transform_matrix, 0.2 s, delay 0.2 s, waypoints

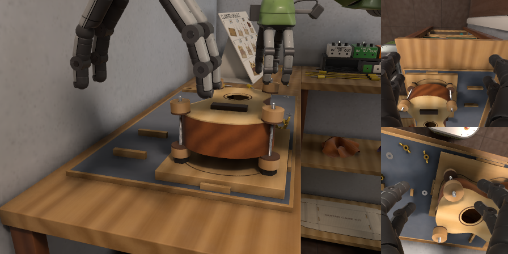R 372 5 160, 1 0 -100, -25 97 0, 96, tips 18 -57 147, 18 54 147, -18 55 147, -18 -54 147. L 478 397 219, 0 0 -100, 100 0 0, 126, tips 18 71 147, 18 -71 147, -18 -71 147, -18 71 147. Base. Camera 324 726 293, 28 -90 -34, -95 -30 0
right matrix: -0.968 -0.251 0.008 0.372 -0.251 0.968 0.005 0.005 -0.009 0.003 -1.000 0.160; gripper: 0.096; thumb: 0.018 -0.057 0.147; index: 0.018 0.054 0.147; middle: -0.018 0.055 0.147; ring: -0.018 -0.054 0.147
left matrix: 0.003 1.000 -0.004 0.478 1.000 -0.003 0.002 0.397 0.002 -0.004 -1.000 0.219; gripper: 0.126; thumb: 0.018 0.071 0.147; index: 0.018 -0.071 0.147; middle: -0.018 -0.071 0.147; ring: -0.018 0.071 0.147
base: 0.000 0.000 0.000

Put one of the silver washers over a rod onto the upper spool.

right matrix: -0.964 -0.264 -0.002 0.374 -0.264 0.964 0.002 -0.019 0.002 0.002 -1.000 0.167; gripper: 0.081; thumb: 0.018 -0.051 0.147; index: 0.018 0.043 0.146; middle: -0.018 0.044 0.146; ring: -0.018 -0.043 0.146
left matrix: 0.003 1.000 -0.004 0.478 1.000 -0.003 0.004 0.396 0.004 -0.004 -1.000 0.220; thumb: 0.018 0.070 0.147; ring: -0.018 0.070 0.147
